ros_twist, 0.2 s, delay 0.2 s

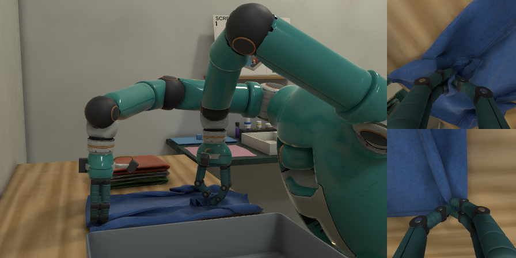R 633 -20 26, 6 0 -100, 6 100 1, 0, tips 0 -6 144, 12 4 147, -12 2 147. L 345 -62 27, 1 0 -100, 76 -65 1, 0, tips 0 8 146, 12 -4 147, -12 -4 148. Base. Camera 712 921 357, -30 -94 -14, -95 30 0

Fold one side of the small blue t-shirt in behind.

right_twist: {linear: {x: 0.000, y: 0.000, z: 0.000}, angular: {x: 0.00, y: 0.00, z: 0.00}}
right_gripper: {position: 0.000}
right_thumb: {thumb_x: 0.000, thumb_y: 0.000, thumb_z: 0.000}
right_index: {index_x: 0.000, index_y: 0.000, index_z: 0.000}
right_middle: {middle_x: 0.000, middle_y: 0.000, middle_z: 0.000}
left_twist: {linear: {x: -0.007, y: 0.017, z: 0.059}, angular: {x: -0.01, y: -0.02, z: -0.44}}
left_gripper: {position: 0.000}
left_thumb: {thumb_x: 0.000, thumb_y: 0.000, thumb_z: 0.000}
left_index: {index_x: 0.000, index_y: 0.000, index_z: 0.000}
left_middle: {middle_x: 0.000, middle_y: 0.000, middle_z: 0.000}
cmd_vel: {linear: {x: 0.000, y: 0.000}, angular: {z: 0.00}}
